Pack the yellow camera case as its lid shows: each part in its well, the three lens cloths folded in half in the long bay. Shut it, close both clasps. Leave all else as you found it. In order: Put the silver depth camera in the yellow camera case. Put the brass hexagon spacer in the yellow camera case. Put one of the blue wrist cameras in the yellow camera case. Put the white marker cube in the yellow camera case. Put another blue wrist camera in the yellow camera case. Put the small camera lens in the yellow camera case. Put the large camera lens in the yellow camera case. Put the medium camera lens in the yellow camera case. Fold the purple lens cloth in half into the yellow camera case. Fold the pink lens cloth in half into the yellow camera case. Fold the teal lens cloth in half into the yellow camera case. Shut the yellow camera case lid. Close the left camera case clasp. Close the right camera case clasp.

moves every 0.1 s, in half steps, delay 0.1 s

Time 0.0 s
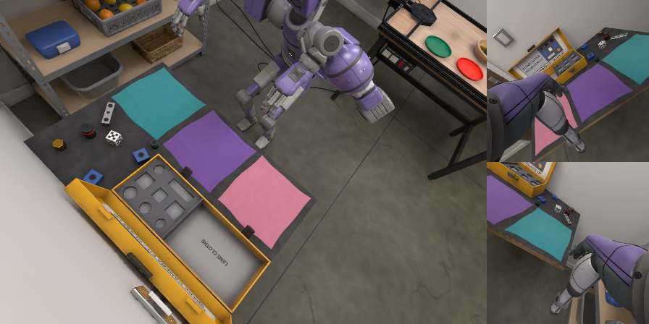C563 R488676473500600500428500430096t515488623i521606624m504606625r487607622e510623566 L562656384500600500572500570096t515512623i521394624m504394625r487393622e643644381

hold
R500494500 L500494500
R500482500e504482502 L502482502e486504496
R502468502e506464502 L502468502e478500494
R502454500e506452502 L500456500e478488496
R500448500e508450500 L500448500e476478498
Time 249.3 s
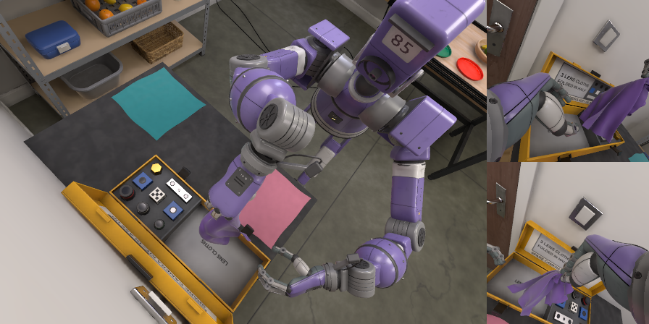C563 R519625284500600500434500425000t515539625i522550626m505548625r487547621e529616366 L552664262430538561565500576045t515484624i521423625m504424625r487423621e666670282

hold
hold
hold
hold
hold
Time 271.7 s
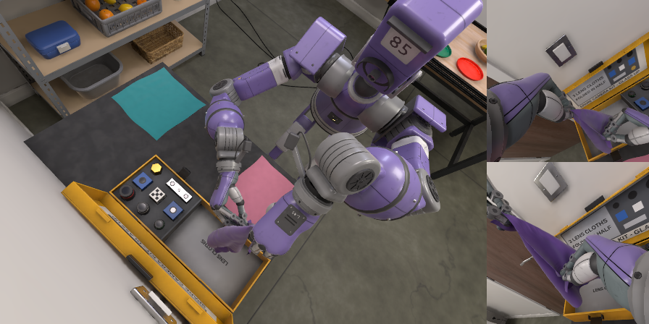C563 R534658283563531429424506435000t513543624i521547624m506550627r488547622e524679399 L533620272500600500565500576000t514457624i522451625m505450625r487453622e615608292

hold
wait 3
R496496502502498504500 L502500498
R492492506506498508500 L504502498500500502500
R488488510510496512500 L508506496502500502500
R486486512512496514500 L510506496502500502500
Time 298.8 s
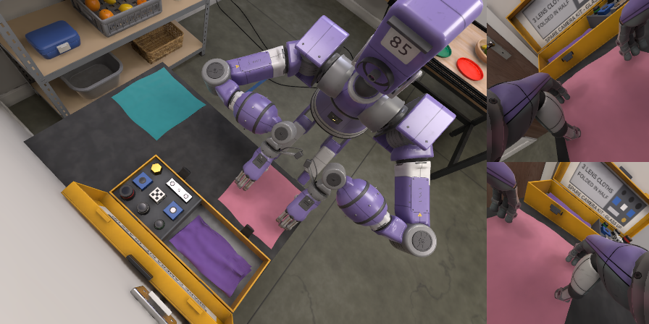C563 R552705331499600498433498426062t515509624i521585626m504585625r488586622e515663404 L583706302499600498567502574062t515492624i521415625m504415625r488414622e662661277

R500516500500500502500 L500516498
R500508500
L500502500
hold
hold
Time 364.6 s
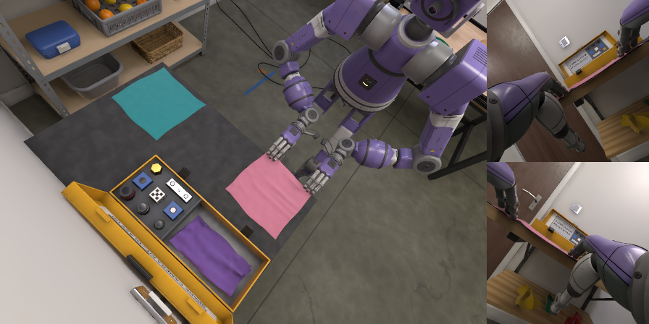C563 R584721366452570447453428448096t515488623i521605624m504606626r487607622e588680468 L615721337452570447547571552096t515512623i521399625m504394625r487393622e717677354

R502506502
Lm500503501
L502502502
Ri499499501m499493501 L502492500
L500486498i499510502e500494490
L496484496i500502501m500500499
L490488490i501490498m500498499
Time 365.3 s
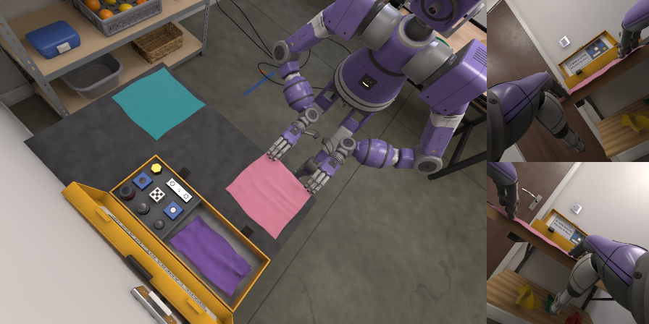C563 R584721365452570447453429448096t515488623i521605624m504606626r487607622e588680468 L616719337452571448548571552094t515512623i520409627m504397626r487393622e718676353

L486494484i501486497m500497499
L482502480
Ri500499501 L482508482
Rm500493500 L488514490
L496518496i500499500
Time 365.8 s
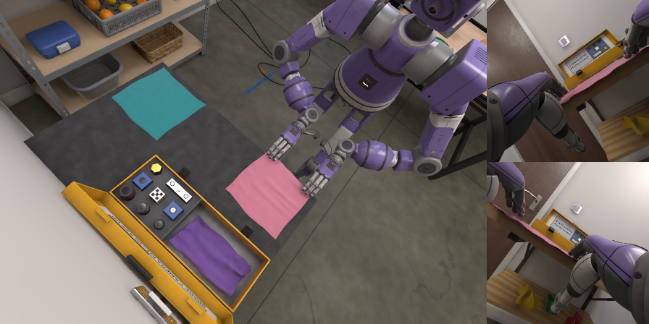C563 R584721365452570447453429448096t515488623i521606624m504607625r487607622e588680468 L612719333452571448548571552096t515512623i521395624m504394625r487393622e715676352

Ri501499500 L500516500
Rm501493501 L500512500
L500508500
hold
Ri500497501 L500506500m500502501
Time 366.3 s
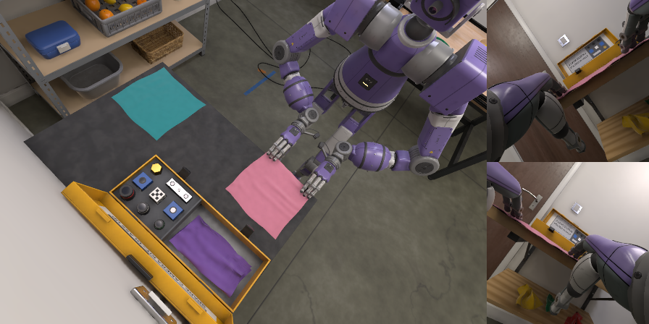C563 R584721366452570447453429448096t515488623i522606624m504607625r487607622e588680468 L612721333452570447547571552096t515512623i521394624m504392625r487393622e714677352

Ri500496501 Li501501500
Ri500495502m500492502 L502506502m500503501
Ri499493502 L506506506
Ri499492502 L508506508m500504501
Ri499492502 L510506510
Ri499492502 L510506512m500505501
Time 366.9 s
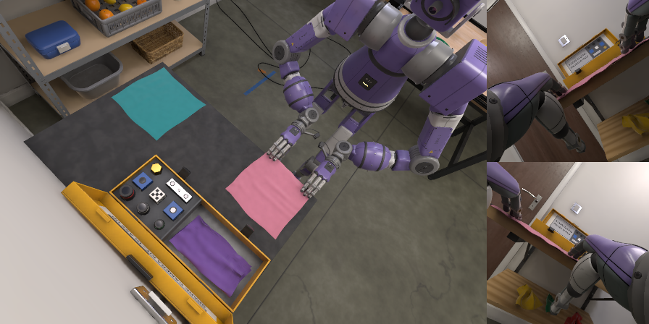C563 R584721365452570447453428448096t515488623i521604624m504606625r487607622e588680468 L612722333452570447547571552096t515512623i521394624m504391625r487393622e715677353

Ri500491502m500494501 L510506512m500506501
Ri500490502 L510506512i500502500
Ri500489503 L510506512m500506501
Ri499488503 L512506512m500506501
Rm500495501 L510506512i500503501m500507501
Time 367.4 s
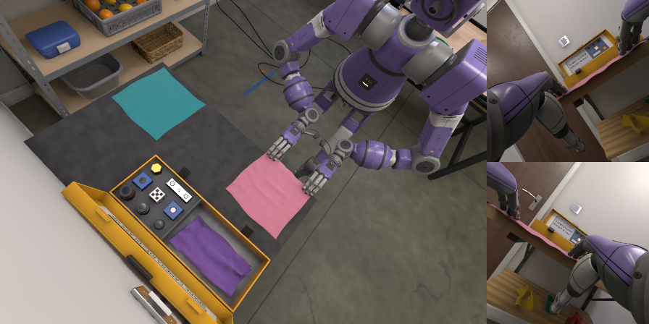C563 R584721365452570447453428448096t515488623i521603625m504605626r487607622e588680468 L614722336452570447547571552096t515512623i521394624m504392625r487393622e716677354

L508506508
hold
L504506504m500508501
Rm500496500
Li499503500
Rm500497500
Lm500508501
Ri500489502
hold
Rm500498501 Li499501500m501508502
hold
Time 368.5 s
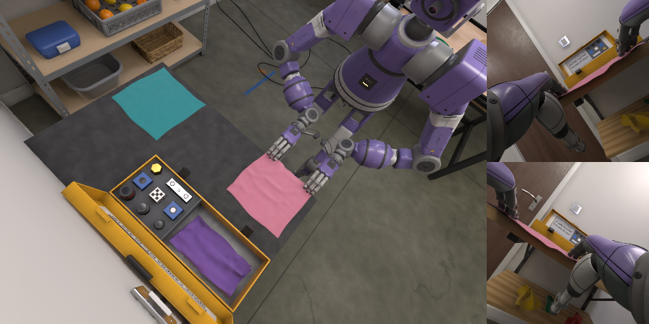C563 R584721365452570447453428448096t515488623i521602625m504605626r487607622e588680468 L615721337452570447547571552096t515512623i521395624m504393626r487393622e717677354

Ri500488503
Rm500498501 Li500500499m501509501
Rm500498500 Li500499499
Ri500489502m500499500
Li500498499
hold
Li500497499
Li500497498
Li500497498m500510501
hold
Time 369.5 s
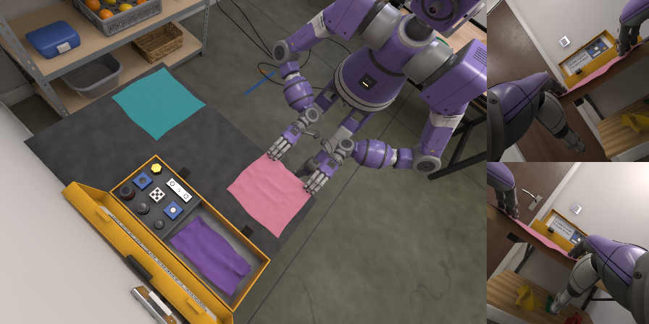C563 R584721365452570447453428449096t515488623i521602625m504606625r487607622e588680468 L615721337452570447547571552096t515512623i521393624m504393625r487393622e717677354

Li500497498
Rm501500500
Lm501511501
hold
Li500496498
Rm499500500 Lm500511501
Lm500512501
Li500496498
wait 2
Li500495498
hold
Li500498499m500513501
Li500503501
hold
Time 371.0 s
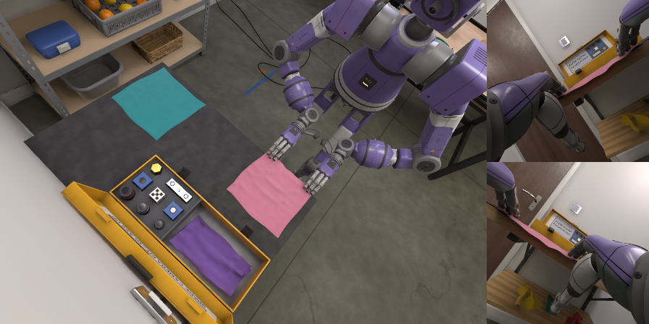C563 R584721365452570447453428449096t515488623i521602625m504606625r487607622e588680468 L615721337452570447547571552096t515512623i521393624m504393625r487393622e717677354

Li500501500
Lm501513501
hold
Li501500500
R502504502 L504504504
R502500502 L504498504
R500492502 L504492504
R500486502t500502501i500491503m500498500r500498500 L502488504500500500500t500492502i500502501m500507501r500503500
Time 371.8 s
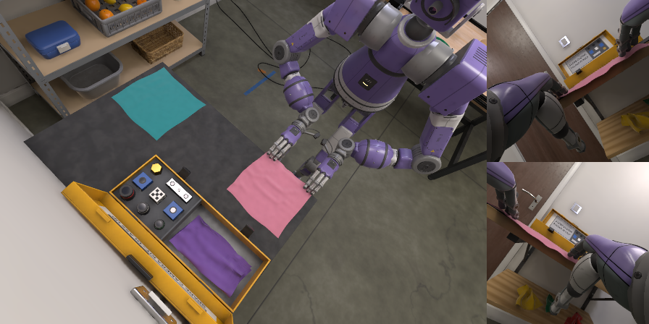C563 R584721366452570447453429448096t515488623i521600625m504606625r487607622e588680468 L615721337452570447547571552096t515512623i521396625m504396625r487393622e717676354

R498486498500500502500t500507501i500502500m500492500r500492500 L500486502498500502500t500486502i500507500m500499500r500508500
R498488496496500504500t500512501i500507498m500488500r500488500 L498488498496500504500t500483501i500510500m499493499r500512500
R496492496494500504500t500514501i500508498m500488500r500488500e492500494 L496492496494500504500t500487500i500511499r500511500e494500494
R496494496492500506500m500488500r500488500 L496494496492500506500t500489500i500511500m500497500r500512500
R494496496492500506500m500488500r500488500 L496496496492500508500t500488500i500512500r500512500
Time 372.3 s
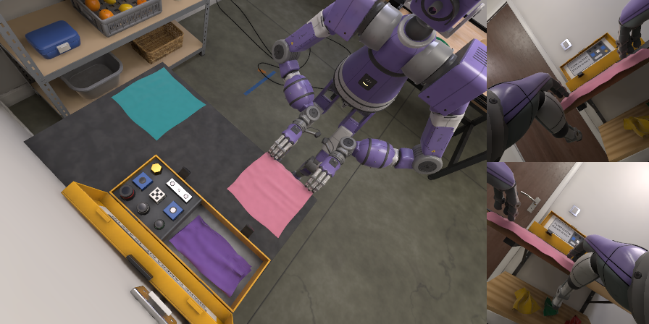C563 R583717365450568445455426450080t515502627i521600626m504593625r487594622e586680468 L615717336450567445545574550076t515494624i521409625m504396625r487406622e717676353

R496496496494500506500t500503498m500488500r500488500 L496496496492500508500t500485500i500513500r500512500
R496496498494500508500t500508499m500488500r500488500 L496496496494500506500t500487500i500512500r500512500
R496496496492500508500t500510500m500488500r500488500 L496496496494500506500i500512500r500512500
R494498496492500506500t500511500m500490500r500490500 L494496496492500506500t501497499i500503500m500504500r500495500
R494498496494500506500t500511500m500495500r500495500 L494496498492500506500t500503500i500501500m500501500r500501500
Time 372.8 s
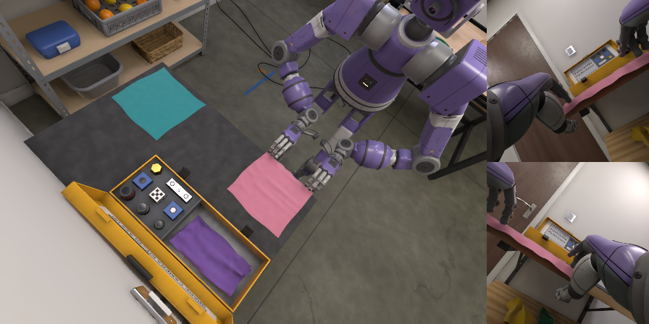C563 R582716364446561441459421455063t515511624i521601626m504576625r487576622e586680467 L614716335446561441541579545051t515477624i521426625m504396625r487423622e716677353

R496496496494500506500t500510500m500497500r500497500 L496496498492500508500t500499500i500502500m500506500r500506500
R496496496492500506500t500500499i500497501r500509500 L496496496492500508500t500499500m500510500r500505500
R496496496492500506500t501508498i500490501m500495499r500507500 L496496496494500506500t500498500m500511500r500506500
R494496496492500508500t500501500i500496500m500499500r500498500 L496496496494500506500t500499500m500512500
R494496496494500508500i500494499r500495500 L496496496492500506500m500512500
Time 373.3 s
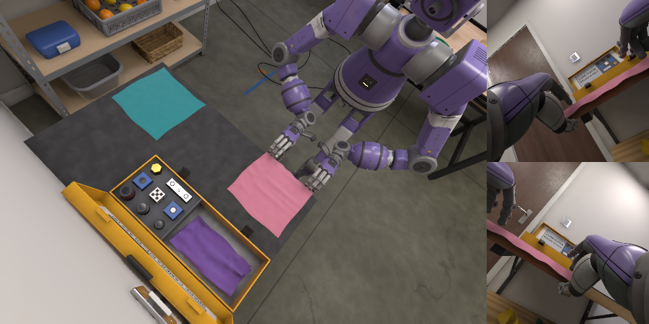C563 R581714363443553437464415461043t515523623i521595627m504568625r487578622e587681465 L612714334443552437535585539042t515476624i521430625m504408625r487428622e714678354

R496496496494500506500t499500501i500494499r500495500 L494496496492500506500m500512500
R496496496492500506500i500491499m500501500r500497500 L494496496494500506500m500512500
R496496496494500506500i500490500 L496496496494500506500m500512500
R496498498496500504500i500489500 L498498496494500506500t501491498i500506499m500501499
R496498498496500504500i500488500 L498498498t500499500i500501500m500501500
